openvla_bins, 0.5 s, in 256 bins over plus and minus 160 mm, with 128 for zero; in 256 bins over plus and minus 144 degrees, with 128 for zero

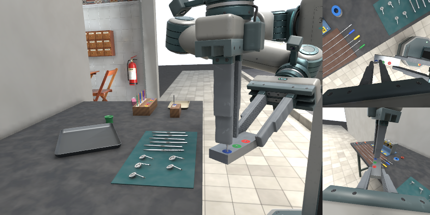R 162 50 436, -66 59 -46, -66 -15 74, 36. L 102 38 369, 5 97 24, 53 -23 81, 20. Camera 322, -4 -97 -24

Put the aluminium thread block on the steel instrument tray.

128 128 128 128 128 128 52 128 128 128 128 137 130 1
